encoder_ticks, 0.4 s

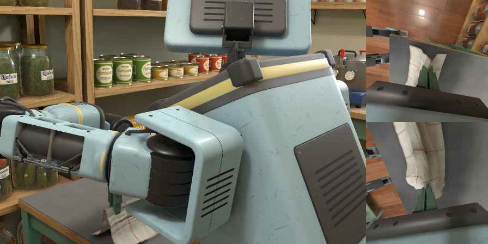R joints 107 31 -84 122 83 -95 0, 388 -90 92, 0 1 -100, 100 1 0, 2. L joints 125 30 -104 122 -90 78 0, 395 92 91, 1 0 -100, 100 -1 1, 2. Torso joints 397. Base. Camera -372 734 575, 63 -74 -25, -75 -66 3
3261,2403,1097,3441,2988,969,2049,2,3476,2390,866,3431,1029,2934,2049,2,397,0,0,2048

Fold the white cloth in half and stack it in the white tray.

3306,2393,1139,3421,3048,929,2040,0,3518,2397,911,3423,1087,2974,2031,3,397,0,0,2048
